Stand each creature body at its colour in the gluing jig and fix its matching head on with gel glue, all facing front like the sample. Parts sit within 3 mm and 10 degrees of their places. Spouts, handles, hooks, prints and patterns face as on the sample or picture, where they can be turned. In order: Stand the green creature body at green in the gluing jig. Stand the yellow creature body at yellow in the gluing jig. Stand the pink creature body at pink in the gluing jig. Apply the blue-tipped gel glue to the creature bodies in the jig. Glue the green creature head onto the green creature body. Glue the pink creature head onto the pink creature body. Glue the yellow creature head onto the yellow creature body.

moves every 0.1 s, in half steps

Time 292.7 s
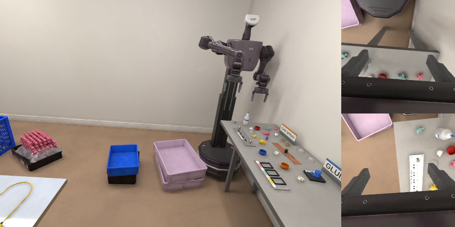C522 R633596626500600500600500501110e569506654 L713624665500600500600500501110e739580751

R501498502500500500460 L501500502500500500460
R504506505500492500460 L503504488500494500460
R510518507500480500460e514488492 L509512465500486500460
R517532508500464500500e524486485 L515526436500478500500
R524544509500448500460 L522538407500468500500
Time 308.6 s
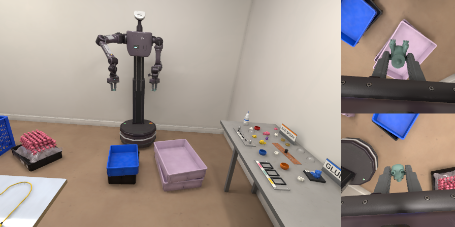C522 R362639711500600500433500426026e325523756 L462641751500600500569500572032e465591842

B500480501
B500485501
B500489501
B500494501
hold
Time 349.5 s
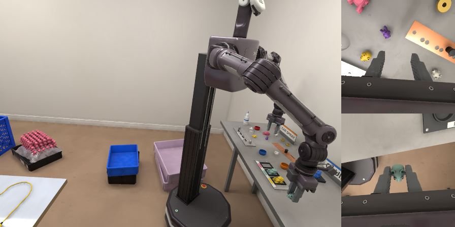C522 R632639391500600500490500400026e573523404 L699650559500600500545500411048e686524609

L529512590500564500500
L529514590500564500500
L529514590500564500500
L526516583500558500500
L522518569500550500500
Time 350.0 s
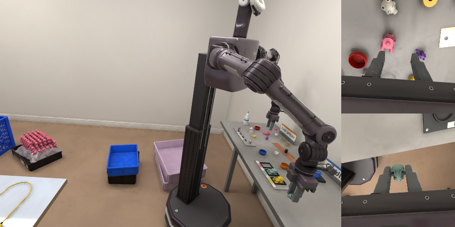C522 R632638391500600500491500400026e574523404 L709655586499600500482500402048e684518612

L514522546499536498500
L504524523499516498500
L498520505500504500500
hold
hold
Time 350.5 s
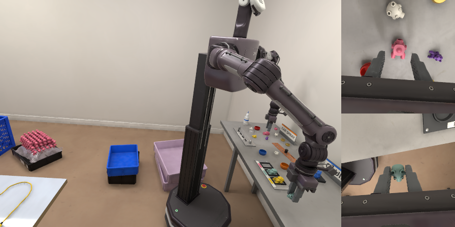C522 R632639391500600500491500400026e574523404 L710659590499600500471499404048e684522611

hold
hold
hold
L497498497
hold
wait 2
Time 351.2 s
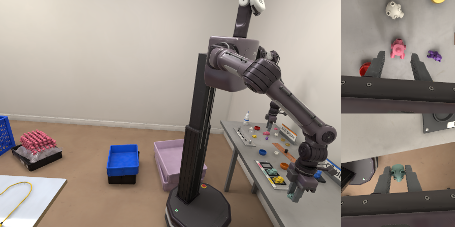C522 R632639391500600500490500400026e574523404 L710659590499600500471499404048e684522611

L502522499501502497500
L504544498
L501544497
L499530498
L497516499
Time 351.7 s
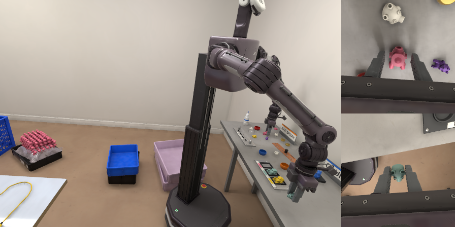C522 R632639391500600500491500400026e574523404 L711668590500600500470500405048e685530608

hold
hold
L496496502500500500478
L498498501
hold
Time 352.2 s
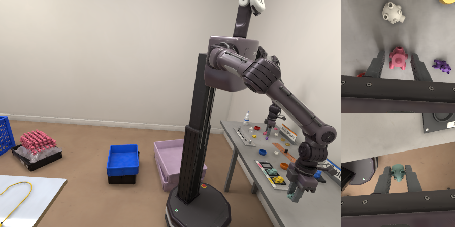C522 R632639391500600500490500400026e574523404 L711669590500600500470500405048e685530608

hold
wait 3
L497498499500500500492
hold
hold
L498474501
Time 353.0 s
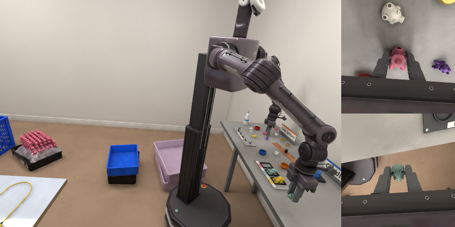C522 R632639391500600500490500400026e574523404 L711669590500600500470500405032e686530608

L497450497
L487434482500498500500
L476430461500496500500
L463440433500494500500
L455458409500492500500
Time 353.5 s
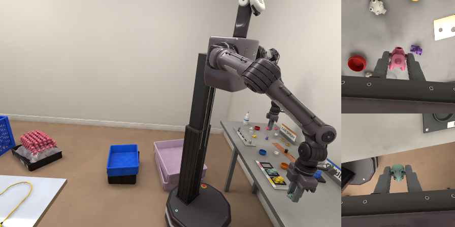C522 R632638391500600500490500400026e574523404 L705652578500600500473500404032e684518612

L449472396500492500500
L446482395500492500500
L446486395500492500500
L445490393500492500500e524554465
L445492393500490500500
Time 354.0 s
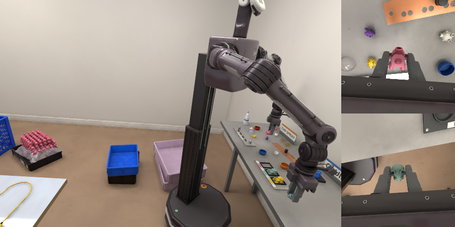C522 R632639392500600500491500400026e574523404 L691648548501600500481500402032e687527607

L447494392500490500500
L445498393500492500500
L446500395500492500500
L446502395500490500500
L446506395500490500500
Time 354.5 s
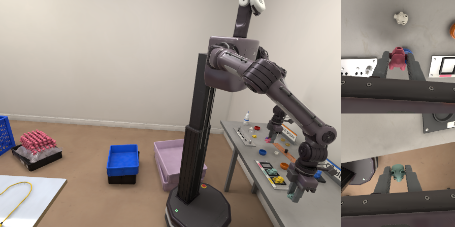C522 R632639391500600500491500400026e573523404 L676648519500600500490500400032e693547588

L448508394500492500500
L446512395500492500500e496558388
L446516395500490500500
L448520399499492498500
L453524411499494498500
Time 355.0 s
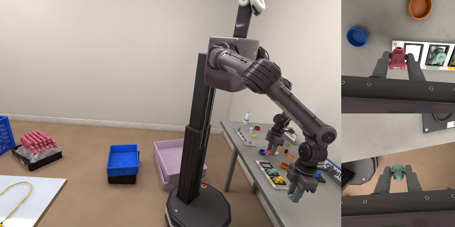C522 R632639391500600500491500400026e573523404 L663653490501600501498501400032e690563559

L463528431500494500500
L479530463498496501500
L493530490
L499520503
hold
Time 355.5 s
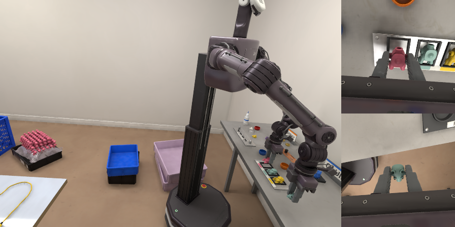C522 R632639391500600500490500400026e573523404 L659660482500600500500500400032e685568549

hold
hold
hold
hold
L501498502
L502500504
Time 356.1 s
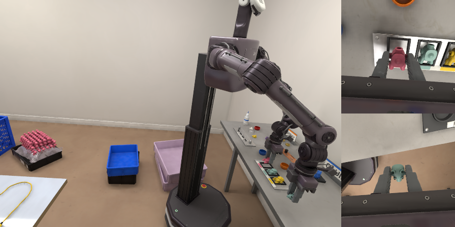C522 R632639391500600500491500400026e573523404 L659660482500600500500500400032e685568549

hold
hold
hold
L501514502
L502530499501500497500
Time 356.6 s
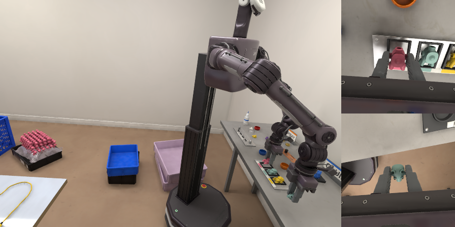C522 R632639391500600500491500400026e573523404 L659663482501600501500501400032e685568549

L500532500
L500524500500500500511
L499512503
hold
hold
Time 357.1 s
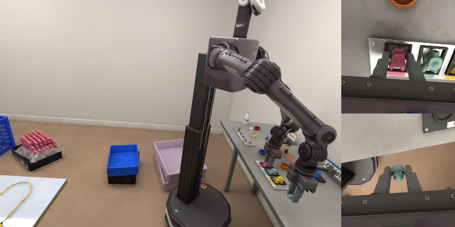C522 R632639391500600500491500400026e573523404 L659667482501600501500501400032e683569547

L500500504
hold
hold
L499500503
hold
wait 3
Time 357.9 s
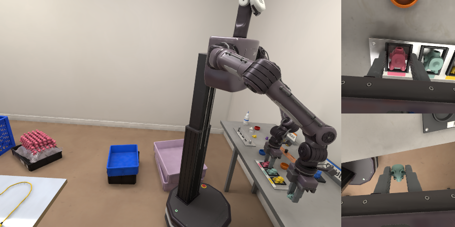C522 R632639391500600500491500400026e573523404 L659667482501600501500501400043e683569548

L498474501
L500450504500498500500
L505438520501490502500
L510436542504480505518e529472524
L517444571510466508500e542454534
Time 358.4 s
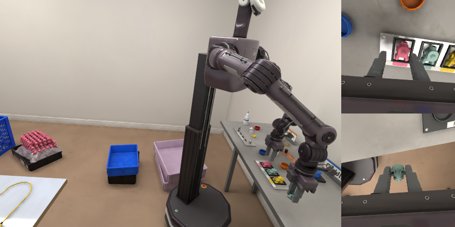C522 R632639391500600500491500400026e573523404 L660655486499600502508502400043e688566552

L521460596515454513500e547442547
L522472607517450514500e545436556
L523478610519448513500e537434558
L523480610522446510500e528438558
L522484608524448509500e513454562
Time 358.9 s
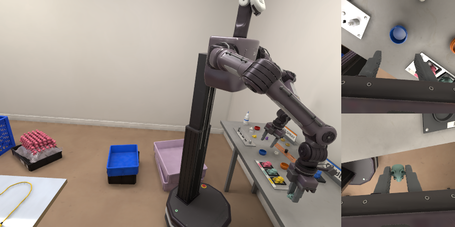C522 R632639391500600500491500400026e573523404 L666647511486598513547518414061e698548568

L522486607524450509500e501466565
L522488608525450506500
L521490609528450505500
L521490609530452504500
L522492607529452502500
